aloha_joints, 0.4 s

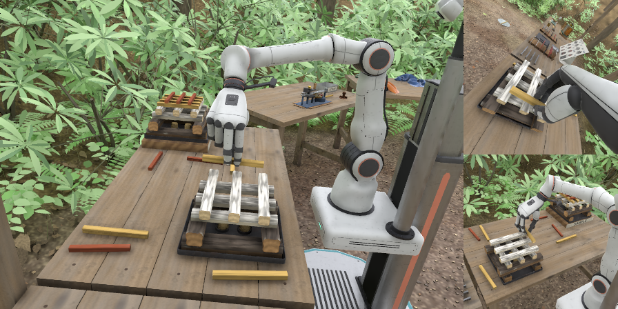R joints -7 2 98 13 89 -114, 508 202 192, 0 3 -100, 7 100 3, 12, tips 21 49 176, 33 82 178, 8 83 177, -15 61 79, -31 59 72. Torso joints 339. Base. Camera 493 1058 600, 2 -91 -42, -100 -5 6
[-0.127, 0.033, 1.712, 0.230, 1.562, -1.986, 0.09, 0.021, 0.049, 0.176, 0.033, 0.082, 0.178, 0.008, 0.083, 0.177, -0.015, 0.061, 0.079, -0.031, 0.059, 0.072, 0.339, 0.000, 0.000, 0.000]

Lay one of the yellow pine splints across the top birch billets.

[-0.175, 0.042, 1.761, 0.249, 1.550, -2.056, 0.00, 0.021, 0.061, 0.173, 0.033, 0.076, 0.176, 0.008, 0.078, 0.175, -0.015, 0.062, 0.079, -0.030, 0.059, 0.073, 0.339, 0.000, 0.000, 0.000]
